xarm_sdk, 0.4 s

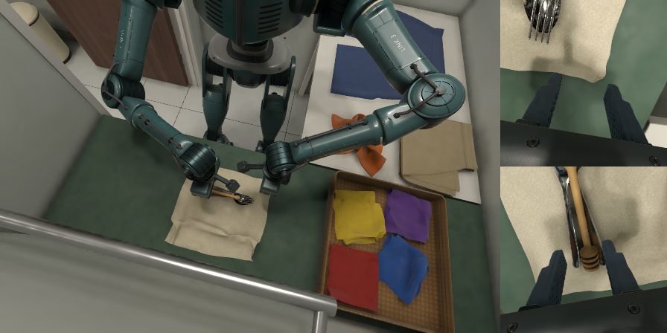R 461 -34 845, 0 1 -100, 100 -6 0, 39. L 422 143 851, -1 0 -100, -99 12 1, 47. Base. Camera 637 89 1530, -36 -2 -93, -17 99 5
right.set_servo_cartesian([461.0, -33.6, 845.3, 179.9, -0.5, 86.3])
right.set_gripper_position(304)
left.set_servo_cartesian([422.4, 143.3, 851.5, 179.3, -0.2, -97.0])
left.set_gripper_position(361)
base.move(0.0, 0.0, 0.0)

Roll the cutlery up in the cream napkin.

right.set_servo_cartesian([420.0, -75.6, 847.4, 180.1, -0.5, 84.5])
right.set_gripper_position(329)
left.set_servo_cartesian([422.2, 142.9, 851.7, 179.4, -0.1, -97.0])
base.move(0.0, -0.1, 0.0)
